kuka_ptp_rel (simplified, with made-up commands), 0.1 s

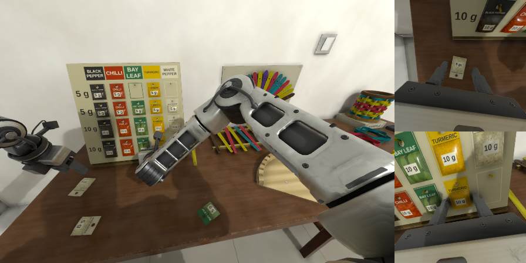R joints 101 5 -132 94 -149 81 130, 588 -71 65, 90 -24 -35, -26 -97 0, 58. L joints 86 45 -85 86 -97 72 13, 568 216 80, 30 -16 -94, -47 -88 0, 58. Torso joints 325. Base. Camera 122 -37 421, 77 -35 -53, -41 -91 0

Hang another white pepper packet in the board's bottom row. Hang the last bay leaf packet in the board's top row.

R: PTP_REL {A1 0.26, A2 -0.07, A3 0.28, A4 0.77, A5 0.26, A6 0.70, A7 0.09}
L: PTP_REL {A1 -0.12, A2 -0.01, A3 -0.03, A4 -0.03, A5 -0.06, A6 -0.12, A7 -0.01}
